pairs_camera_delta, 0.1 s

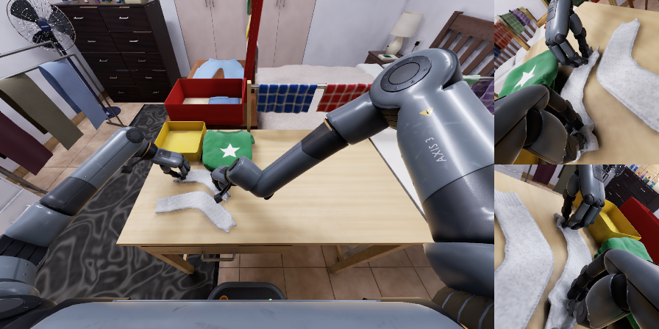R -92 93 642, 0 64 77, -67 -58 47, 0, tips 17 43 121, 24 56 123, 6 59 124, -14 57 121. L -273 47 682, 3 64 77, -99 12 -7, 0, tips 18 -46 119, 25 -60 124, 6 -58 123, -13 -57 121. Base. Head 0 50. Camera 1349, 0 -64 -77

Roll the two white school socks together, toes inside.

R: position x=-2 y=-1 z=+1 thumb thumb_x=+4 thumb_y=+24 thumb_z=-13 index index_x=-1 index_y=-13 index_z=-6 middle middle_x=+0 middle_y=-7 middle_z=-3 ring ring_x=+1 ring_y=-1 ring_z=+0 | L: position x=+2 y=+0 z=+0 thumb thumb_x=+3 thumb_y=-19 thumb_z=-10 index index_x=-1 index_y=+17 index_z=-7 middle middle_x=+0 middle_y=+7 middle_z=-3 ring ring_x=+0 ring_y=+2 ring_z=+0 | base forward=+0 left=+0 turn_left=+0.0
